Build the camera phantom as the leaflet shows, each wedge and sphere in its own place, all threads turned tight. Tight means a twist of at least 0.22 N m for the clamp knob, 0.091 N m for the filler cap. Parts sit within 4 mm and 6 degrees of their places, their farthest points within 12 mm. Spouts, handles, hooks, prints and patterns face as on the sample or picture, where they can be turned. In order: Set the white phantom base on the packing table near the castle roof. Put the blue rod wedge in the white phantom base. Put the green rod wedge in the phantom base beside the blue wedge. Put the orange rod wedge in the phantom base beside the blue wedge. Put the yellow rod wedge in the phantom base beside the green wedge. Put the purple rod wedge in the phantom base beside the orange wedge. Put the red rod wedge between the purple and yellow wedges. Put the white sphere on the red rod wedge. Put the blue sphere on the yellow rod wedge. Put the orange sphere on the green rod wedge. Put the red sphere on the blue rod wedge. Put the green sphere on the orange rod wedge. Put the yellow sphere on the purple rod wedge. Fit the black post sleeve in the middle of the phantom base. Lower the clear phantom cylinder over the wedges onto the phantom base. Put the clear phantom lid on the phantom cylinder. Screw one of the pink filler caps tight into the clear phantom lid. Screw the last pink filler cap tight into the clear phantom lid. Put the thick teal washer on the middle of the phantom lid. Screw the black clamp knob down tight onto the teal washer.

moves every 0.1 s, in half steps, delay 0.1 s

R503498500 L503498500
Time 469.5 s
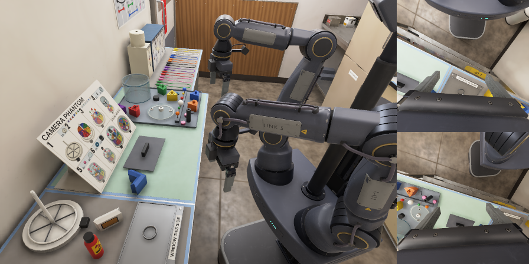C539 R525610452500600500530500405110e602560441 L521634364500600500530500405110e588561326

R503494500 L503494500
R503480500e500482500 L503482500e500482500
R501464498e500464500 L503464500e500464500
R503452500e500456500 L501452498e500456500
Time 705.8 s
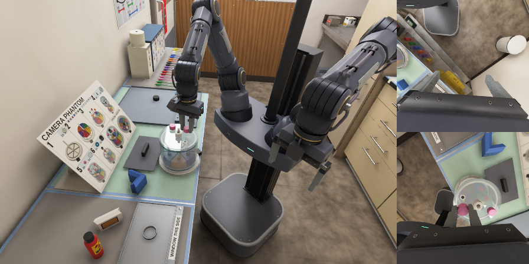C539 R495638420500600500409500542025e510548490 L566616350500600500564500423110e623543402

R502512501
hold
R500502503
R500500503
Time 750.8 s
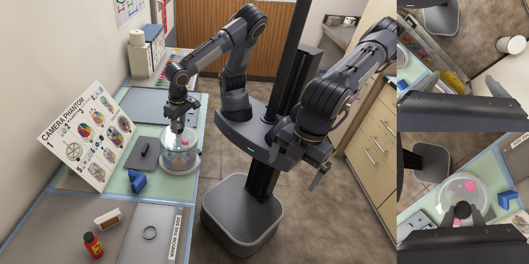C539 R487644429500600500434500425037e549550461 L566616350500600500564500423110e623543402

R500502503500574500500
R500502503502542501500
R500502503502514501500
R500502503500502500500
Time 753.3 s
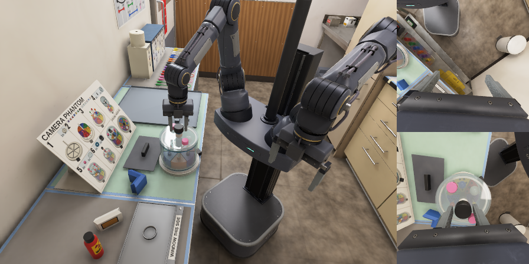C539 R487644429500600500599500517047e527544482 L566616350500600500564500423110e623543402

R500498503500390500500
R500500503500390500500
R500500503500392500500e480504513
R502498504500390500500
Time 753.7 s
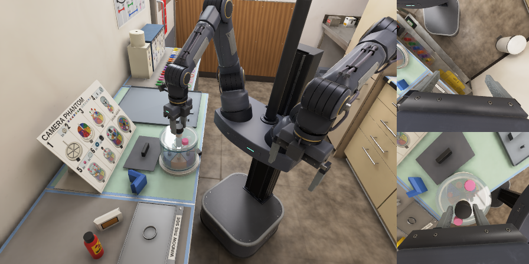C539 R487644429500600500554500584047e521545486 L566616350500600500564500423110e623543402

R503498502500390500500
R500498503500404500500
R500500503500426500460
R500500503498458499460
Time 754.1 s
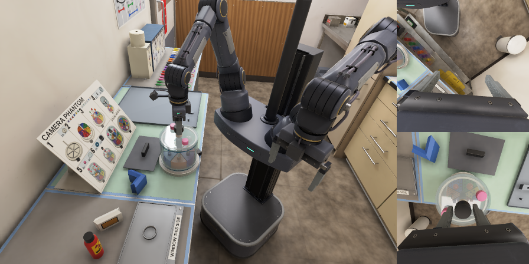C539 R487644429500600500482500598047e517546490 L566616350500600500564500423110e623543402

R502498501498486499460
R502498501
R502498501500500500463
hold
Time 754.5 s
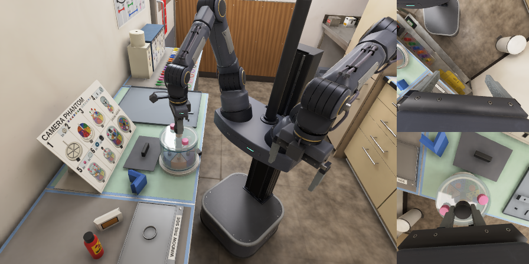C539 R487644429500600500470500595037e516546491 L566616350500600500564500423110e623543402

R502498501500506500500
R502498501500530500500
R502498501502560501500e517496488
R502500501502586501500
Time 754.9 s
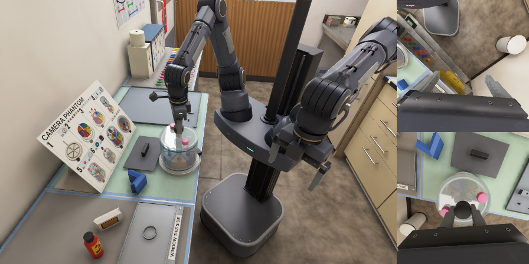C539 R487644429500600500485500599037e516546490 L566616350500600500564500423110e623543402

R502500501500604500500
R502500501500608500500
R502500501500610500500e527496478
R502500501500610500500
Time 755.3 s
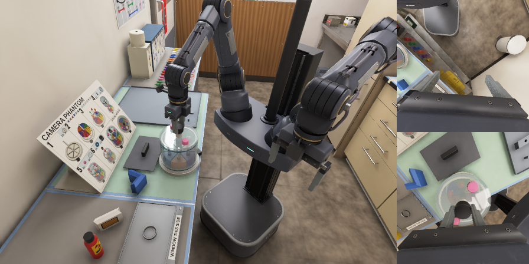C539 R487644429500600499566500575037e522545486 L566615350500600500564500423110e623543402

R502500501500610500500
R500500500500610500500
R500500500501612498500
R500500500501612498500e530502470
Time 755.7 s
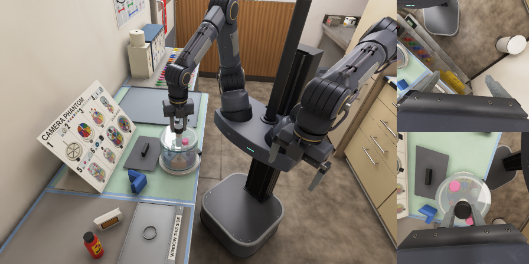C539 R487644429500600500599500511037e526544483 L566616350500600500564500423110e623543402

R500500500500612500500
R500500500500610500500
R500500500500610500500
R499500502500610500500e535508464
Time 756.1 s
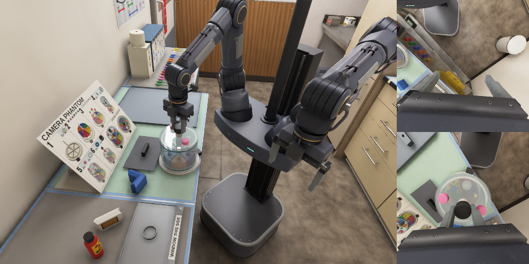C539 R487644429500600500575500433037e533544478 L566616350500600500564500423110e623543402

R499500502500610500500
R499500502500610500500
R499500502500610500500e539516459
R499500502500612500500
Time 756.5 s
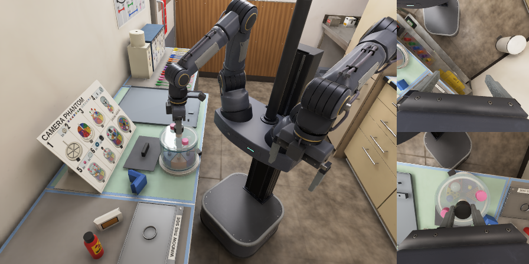C539 R487644429500600500501500400037e540546470 L566616350500600500564500423110e623543402

R499500502500610500500
R500500503500610500500
R500500503500608500500
R500500503500594500500e533528457
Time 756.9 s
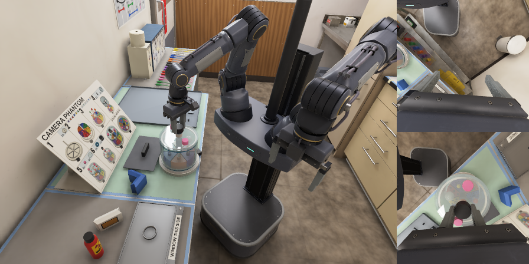C539 R487644429500600500420500439037e550552460 L566616350500600500564500423110e623543402

R500500503500576500500
R500500503500542500500
hold
hold
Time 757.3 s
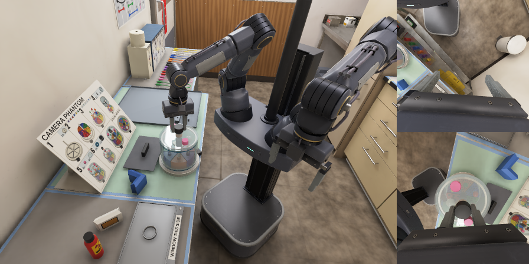C539 R487644429500600500404500471037e554555455 L566616350500600500564500423110e623543402

hold
R500500503500500500500
R500500503500500500510
R500498503
R500498503500484500500
R500498503500454500500
R500498503500426500500
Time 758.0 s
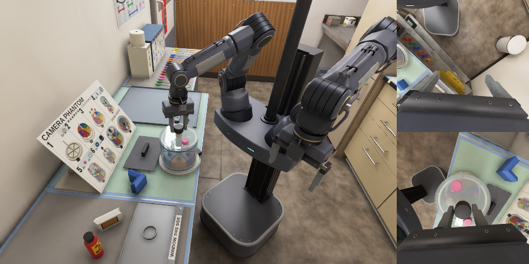C539 R487644429500600500408500462047e554554456 L566616350500600500564500423110e623543402

R498498503500406500500
R499498502500392500500
R500500503500392500500e466482534
R502498501500390500500
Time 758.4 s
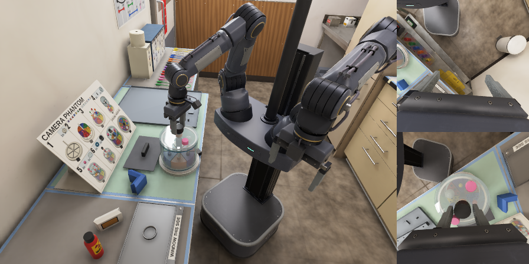C539 R486644429500600500456500410047e547549463 L566616350500600500564500423110e623543402

R502498501500390500500
R499498502500392500500
R500500503500390500500
R502498501498390499500e467492530
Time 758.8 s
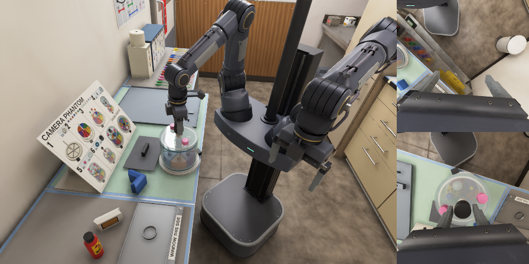C539 R486644429500600500537500407047e539546472 L566616350500600500564500423110e623543402

R502498501498390499500
R502498501500390500500
R502500501500390500500
R502500501500392500500
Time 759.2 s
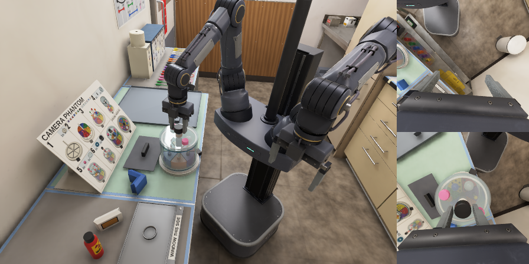C539 R487644428500600500597500474047e529544480 L566616350500600500564500423110e623543402

R502498504500388500500e474500521
R502498504500390500500
R503500502500392500500
R502500501500390500500
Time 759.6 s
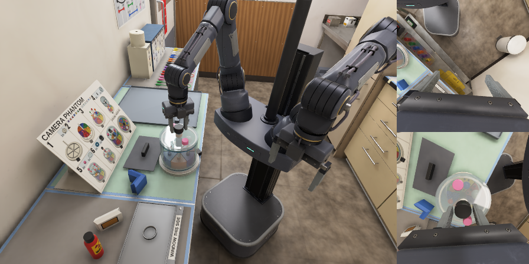C539 R487644428500600500583500555047e523544485 L566616350500600500564500423110e623543402

R500498503498390499500
R502498504498390499500e481502515
R502498504500388500500
R503500502500400500500
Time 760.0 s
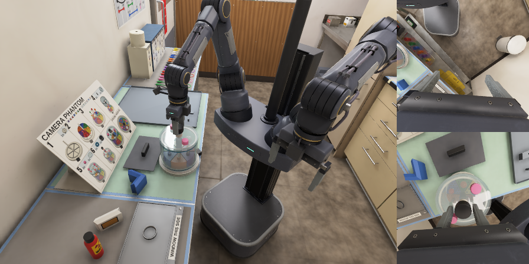C539 R487644429500600500526500597047e519545488 L566615350500600500564500423110e623543402

R500500503500414500500
R500498503500440500460
R500498503499474502460
R500498503499494502460
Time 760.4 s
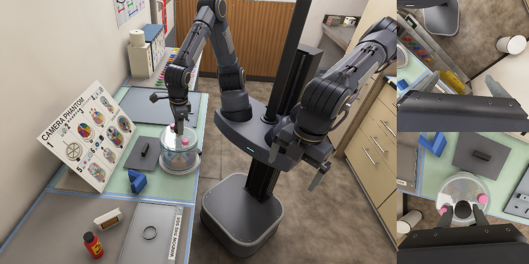C539 R487644429500600500471500596047e516546490 L566616350500600500564500423110e623543402

R502498501500500500460
hold
hold
R502498501500516500500
R502498501500544500500
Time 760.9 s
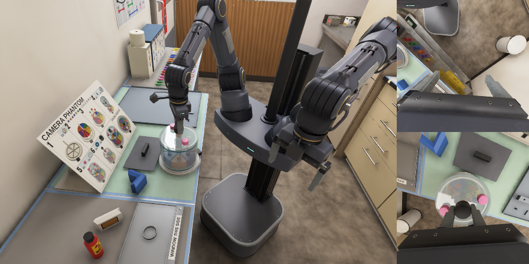C539 R487644429500600500470500595037e516546490 L566616350500600500564500423110e623543402

R502500501500572500500
R502500501500594500500e521496483
R502500501500606500500
R502500501500610500500
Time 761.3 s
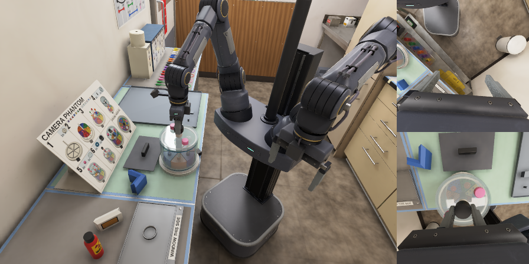C539 R487644429500600500519500598037e519545488 L566616350500600500564500423110e623543402

R500500500500608500500
R500500500500608500500e527498478
R500500500500606500500
R500500500500606500500
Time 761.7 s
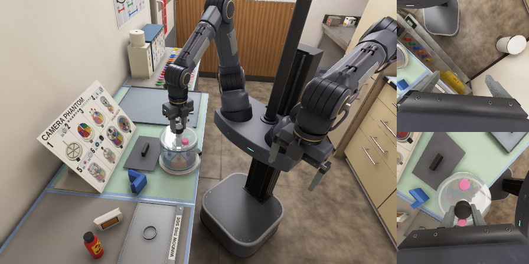C539 R487644429500600500585500553037e524544484 L566616350500600500564500423110e623543402

R500500500500608500500
R500500500500610500500e531500473
R500500500500608500500
R500500500500608500500
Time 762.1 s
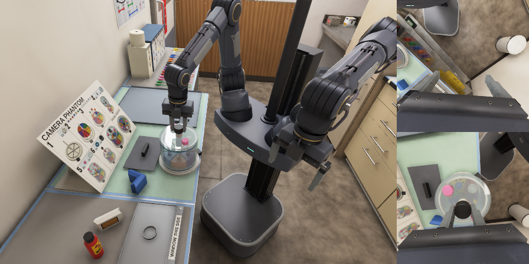C539 R487644429500600500597500475037e529544480 L566615350500600500564500423110e623543402

R500500500500608500500
R499500502500608500500e537508465
R499500502500608500500
R499500502500608500500
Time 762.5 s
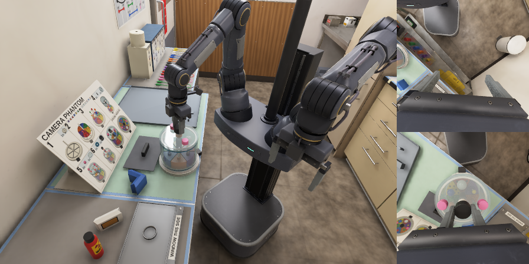C539 R487644429500600500548500412037e536545474 L566616350500600500564500423110e623543402

R499500502502608501500
R499502502502606501500
R499502502502600501500e539522459
R499502502500586500500
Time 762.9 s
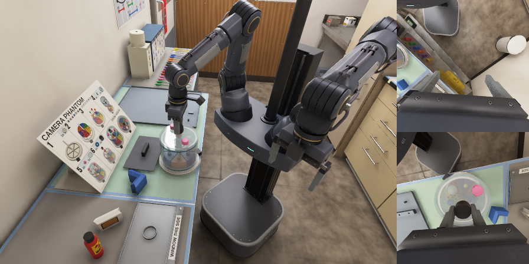C539 R487644429500600500470500405037e544548466 L566616350500600500564500423110e623543402

R499502502500558500500
R499500502500526500500
hold
hold
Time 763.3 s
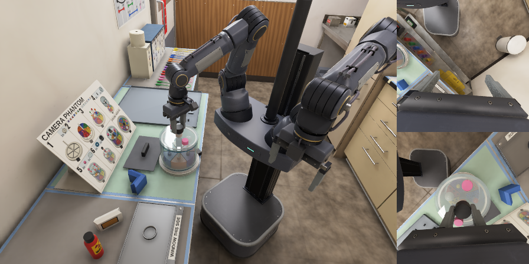C539 R487644429500600500431500427037e549551461 L566616350500600500564500423110e623543402

R499500502500516500500
R499500502500532500500
R499500502500524500500
hold
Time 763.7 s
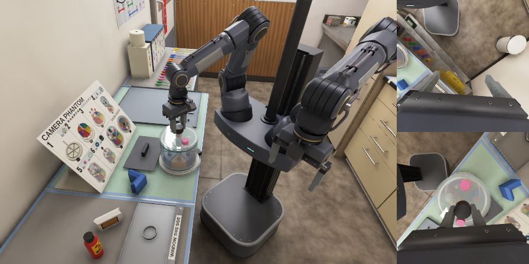C539 R487644429500600500423500436037e550551460 L566616350500600500564500423110e623543402

hold
R500500503500518500500
R500500503500532500500
R500500503500524500500
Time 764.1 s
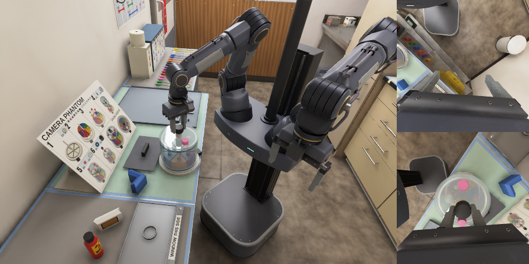C539 R487644429500600500418500443037e551552459 L566616350500600500564500423110e623543402

hold
hold
R500500503500512500500
R500500503500520500500
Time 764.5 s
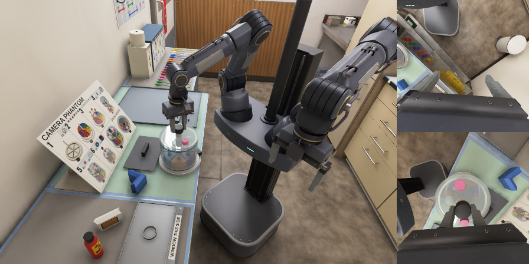C539 R487644429500600500412500452037e552553458 L566616350500600500564500423110e623543402

R500500503500516500500
hold
hold
hold
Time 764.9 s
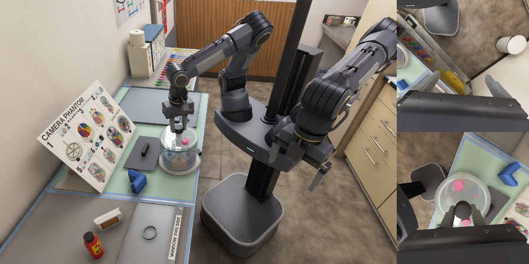C539 R487644429500600500409500458037e552553458 L566616350500600500564500423110e623543402

hold
R500502503e503506490
R499502504
hold
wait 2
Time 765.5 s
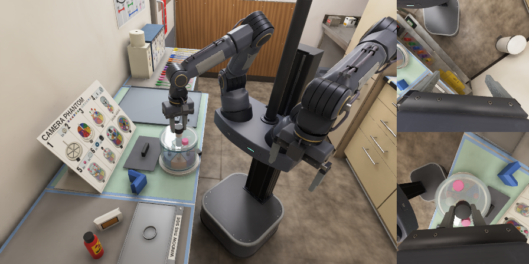C539 R487644429500600500409500459037e553554457 L566616350500600500564500423110e623543402

R499502504500502500523
hold
hold
hold
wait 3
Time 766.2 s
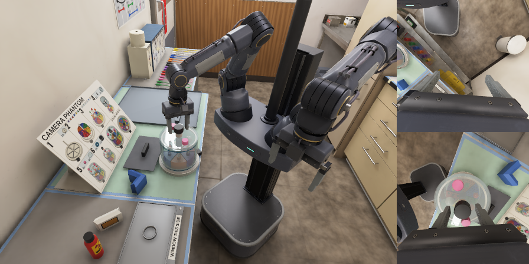C539 R486645429500600500409500459060e553554456 L566616350500600500564500423110e623543402

hold
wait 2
R500488503
R500474503500498500500
R500454503500482500500
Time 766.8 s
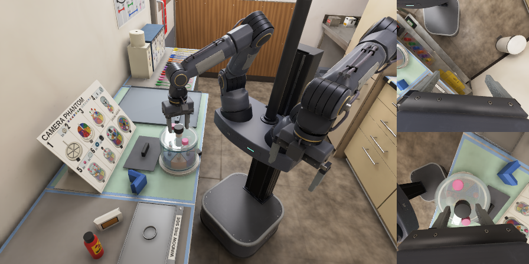C539 R486643429500600500409500459060e553554457 L566616350500600500564500423110e623543402

R501440506500466500530
R504442518500458500500
R509456534500456500500
R515470559500450500500
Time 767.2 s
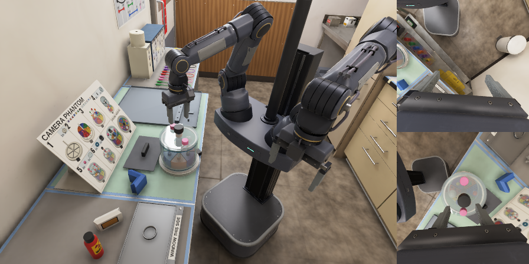C539 R487632431500600500422500437060e553549465 L566616350500600500564500423110e623543402

R521480581500444500500
R525482605500434500500
R530480619500426500500e503472644
R530482619502424501500e524488619
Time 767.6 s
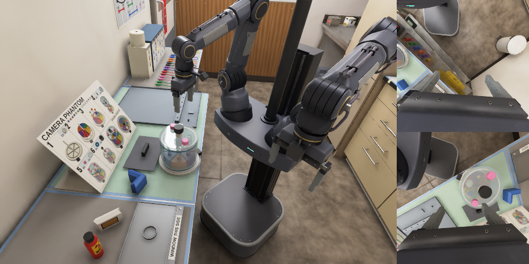C539 R492627450500600499458499409090e553541487 L566616350500600500564500423110e623543402

R529484613503428500500e554502574
R526488598503438500500e567510531
R524490584501444498500e564514511
R517504563500450500500e548510496
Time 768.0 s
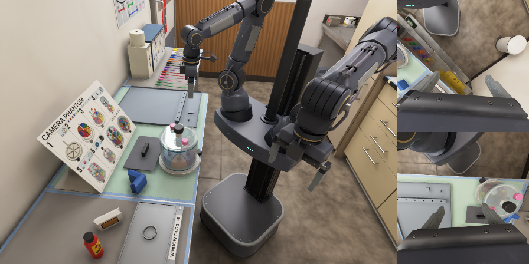C539 R498624473500600499508499400090e563540506 L566616350500600500564500423110e623543402

R510522543502456501500e528506486
R506526522502468501500e509502484
R503524510502478501500e500500490
R502516504e496500495
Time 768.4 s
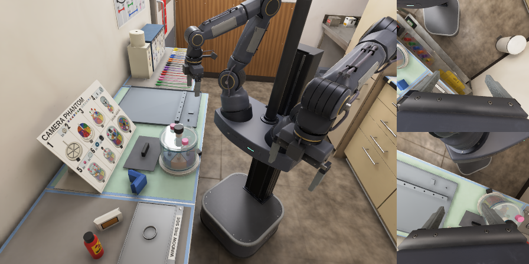C539 R500628480500600500537500407090e569542504 L566616350500600500564500423110e623543402

R500504503500496500500e498500496
Re500500497
hold
hold
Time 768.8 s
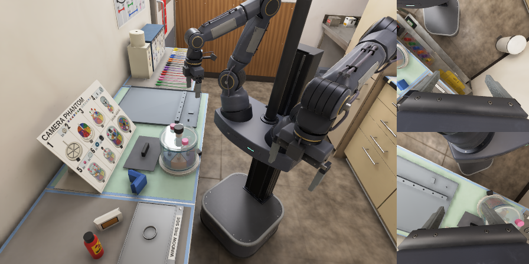C539 R500630481500600500541500409090e569541503 L566615350500600500564500423110e623543402

hold
hold
hold
hold
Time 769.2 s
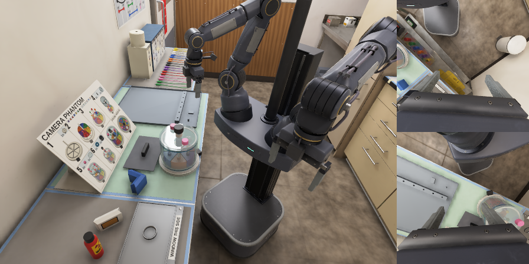C539 R500630480500600500541500409090e569541503 L566616350500600500564500423110e623543402

hold
hold
hold
hold
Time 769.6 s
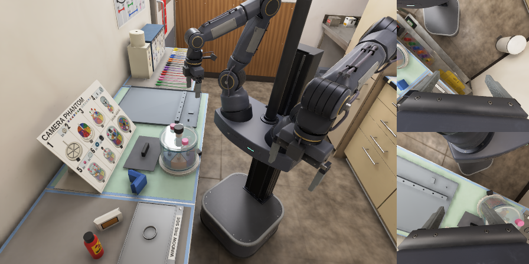C539 R500630480500600500541500409090e569541503 L566616350500600500564500423110e623543402

done
